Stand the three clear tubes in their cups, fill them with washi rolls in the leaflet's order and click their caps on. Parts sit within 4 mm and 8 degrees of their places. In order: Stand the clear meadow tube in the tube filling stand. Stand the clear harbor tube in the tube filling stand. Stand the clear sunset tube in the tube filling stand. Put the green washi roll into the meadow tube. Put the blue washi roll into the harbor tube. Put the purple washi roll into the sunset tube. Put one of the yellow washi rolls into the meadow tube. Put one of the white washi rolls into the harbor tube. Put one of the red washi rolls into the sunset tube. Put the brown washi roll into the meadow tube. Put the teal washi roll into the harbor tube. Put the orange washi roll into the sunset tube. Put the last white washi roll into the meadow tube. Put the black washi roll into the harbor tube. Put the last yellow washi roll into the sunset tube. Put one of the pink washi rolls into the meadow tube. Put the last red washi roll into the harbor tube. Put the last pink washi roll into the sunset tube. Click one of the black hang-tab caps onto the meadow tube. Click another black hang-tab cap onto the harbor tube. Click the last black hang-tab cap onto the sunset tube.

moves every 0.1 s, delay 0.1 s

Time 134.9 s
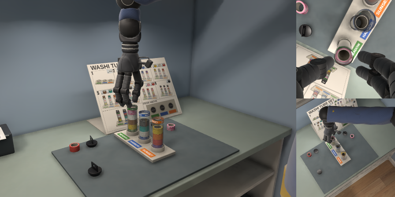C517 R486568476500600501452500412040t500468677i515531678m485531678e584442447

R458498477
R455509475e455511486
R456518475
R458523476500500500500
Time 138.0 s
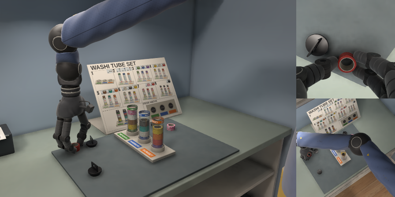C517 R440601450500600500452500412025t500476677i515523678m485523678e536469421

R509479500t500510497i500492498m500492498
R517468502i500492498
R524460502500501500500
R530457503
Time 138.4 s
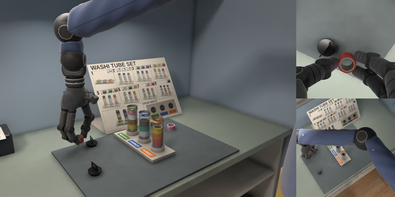C517 R445591451500600501452501412024t500477676i515523678m485523678e542463426

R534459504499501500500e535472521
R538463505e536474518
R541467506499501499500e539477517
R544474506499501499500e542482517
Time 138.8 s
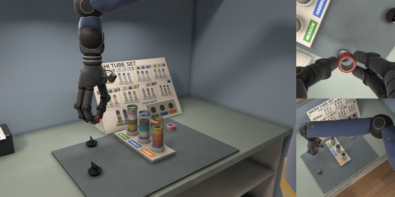C517 R463572454499600501451500413024t500477676i515523678m485523678e564446440

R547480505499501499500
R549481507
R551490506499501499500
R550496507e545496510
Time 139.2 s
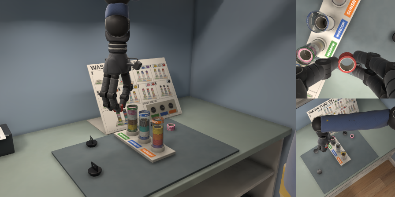C517 R481566458499600501450500414023t500477676i515523678m485523678e580442445

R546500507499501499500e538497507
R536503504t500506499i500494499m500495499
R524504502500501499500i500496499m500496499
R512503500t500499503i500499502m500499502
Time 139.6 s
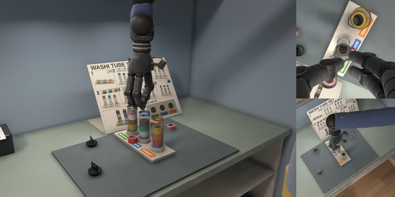C517 R500567461499600501448500414004t500487674i515513676m485514676e600440450

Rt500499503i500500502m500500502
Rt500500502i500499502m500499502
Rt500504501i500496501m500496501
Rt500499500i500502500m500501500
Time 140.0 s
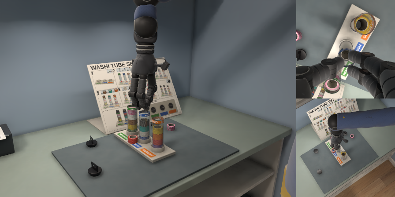C517 R501568462500600500448500415004t500487676i515513678m485513678e600440450

R498496498500505500500t500488500i500511500m500511500
R494494496501512500500t500480500i500518500m500518500
R489493493501520500500t500484500m500515500
R486494491501527499500e484503498
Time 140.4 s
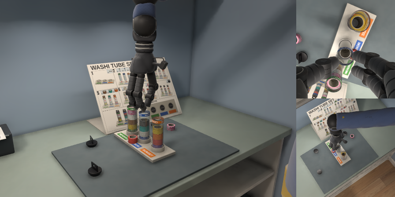C517 R499566461500600501438501421029t500473677i515524678m485525678e600441450

R483497491501534499500e477494496
R481499490502538499500e476499496
R481503489502540500500
R481506488503541500500
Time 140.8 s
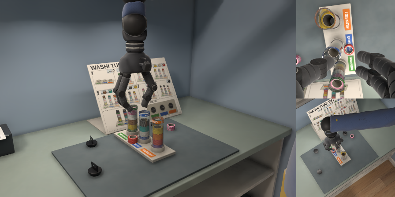C517 R491566456502600503405503470039t500468677i515530678m485530678e590442448

R485512489503541500500e478511496
R486517490503541501500e474496494
R490521494503539501500e479503495
R494525495503536501500e487518498
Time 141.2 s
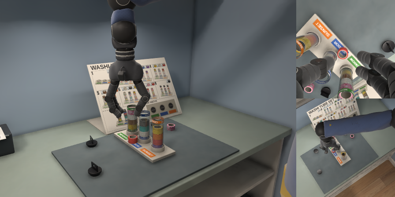C517 R486572453504600505403502523039t500468677i515530678m485530678e583443446

R499527498502532501500
R502526501502528501500
R506525503502522501500
R507521505502515501500
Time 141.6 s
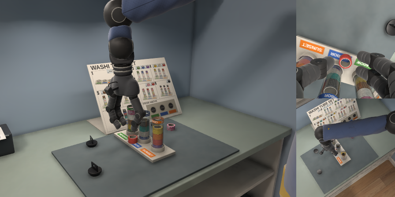C517 R486584453505600506423500564039t500468677i515530678m485530678e579453445

R506515506502508501500
R505510504
R503505502
R501501501500500500500
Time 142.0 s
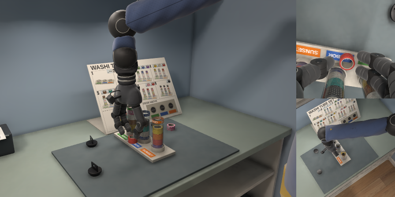C517 R488591456505600507430498572039t500468677i515530678m485530678e581459446

hold
hold
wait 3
R499498498
hold
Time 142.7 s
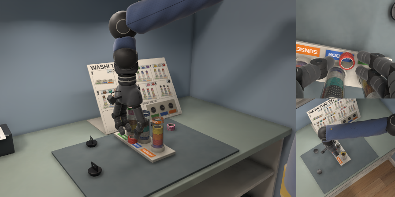C517 R488591456505600507430499572039t500468677i515530678m485530678e582459446

hold
R501502500
R503506501
R504509502
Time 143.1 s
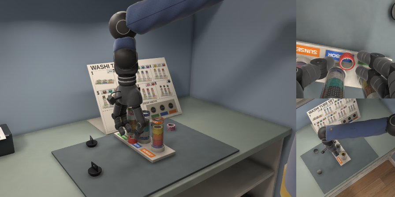C517 R489592457505600507430499572039t500468677i515530678m485530678e582460446

R503509502
R503508501
R502506500
R501503499
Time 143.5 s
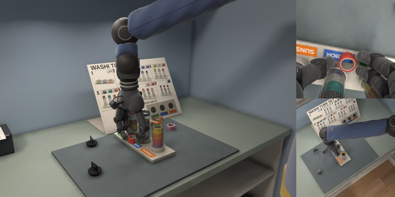C517 R490596458505600507430499572039t500468677i515530678m485530678e582462446

hold
hold
R499498499
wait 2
Rt500505500i500494500m500495500
hold
